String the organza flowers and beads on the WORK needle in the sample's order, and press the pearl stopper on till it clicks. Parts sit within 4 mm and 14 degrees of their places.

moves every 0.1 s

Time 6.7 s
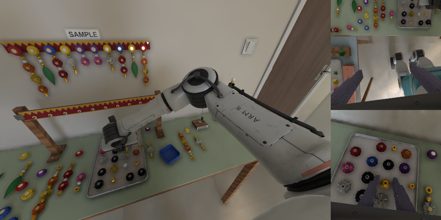C534 R446623345482587547593500536036e523527318 L419536241500600500590500544128e394490173 E474533

hold
R500501500500500500494
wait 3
R500500500500500500494
hold
hold
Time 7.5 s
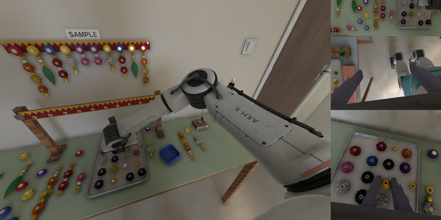C534 R445624345482586547593500536029e522528318 L419536241500600500590500544128e394490173 E474533

R500492500
R501482500
R506469502500501500500
R514460502e518471500
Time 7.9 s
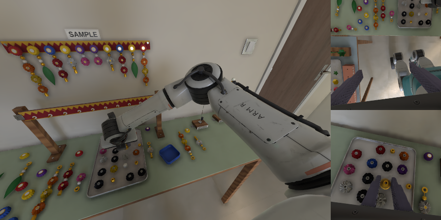C534 R447617345482586547594500535029e525523318 L419536241500600500590500544128e394490173 E474533

R525459503500502500500
R535463505500503499500
R540467507499503499500
R543470507499503500500
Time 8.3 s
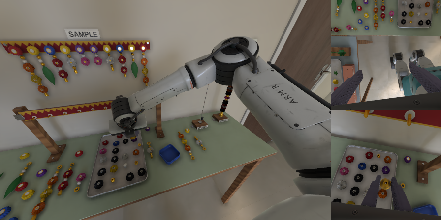C534 R461600348484586548595500532029e540510319 L419536241500600500590500544128e394490173 E474533

R544472508500503500500
R543472510500504499500
R543471511500504499500
R542471512500504499500e542487490
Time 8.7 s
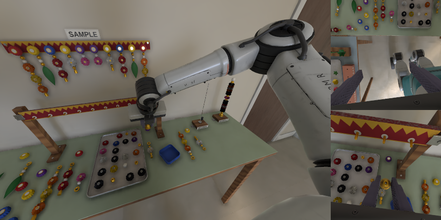C534 R477588351485586548596501528029e561504317 L419536241500600500590500544128e394490173 E474533

R542471514500503499500e541491489
R542471515500503499500e540495488
R541472516500504500500
R540471518500504500500
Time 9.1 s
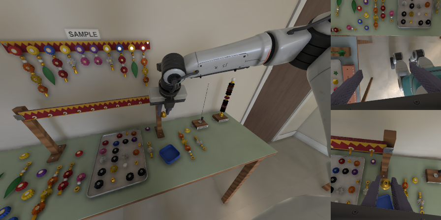C534 R498574358488586549597501523029e579502312 L419536241500600500590500544128e394490173 E474533

R539470519500504499500
R539471520500504499500
R538471522500504499500e523502488
R538471523500503500500e519501489
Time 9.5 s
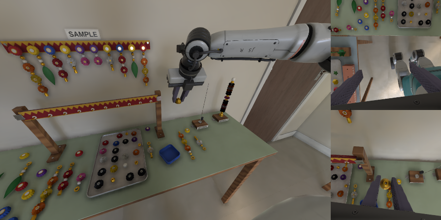C534 R516560367491587549598500518029e592503307 L419535241500600500590500544128e394490173 E474533

R537471523500503500500
R536471524501504499500
R535471525501504499500
R532472524500503500500
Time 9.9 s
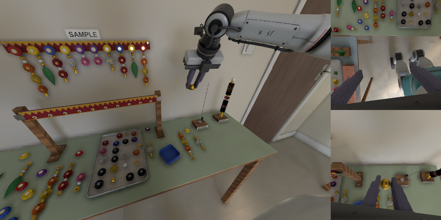C534 R530549376493587549599500513029e598504304 L419536241500600500590500544128e394490173 E474533

R524480518500502500500
R515488511501502499500
R507494506
hold
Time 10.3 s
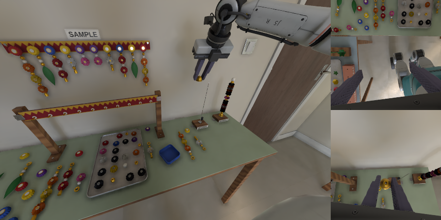C534 R540541383495587550599500510029e598504303 L419536241500600500590500544128e394490173 E474533

hold
hold
hold
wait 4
R505500503
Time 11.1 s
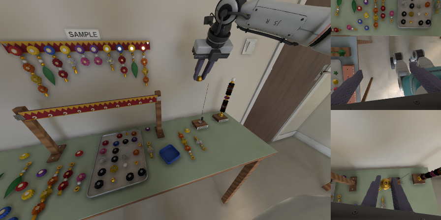C534 R540541384495586550599500510029e598504303 L419536241500600500590500544128e394490173 E474533

R511502508
R520504515e504504499
R527505521e505505499
R531505524e505507501
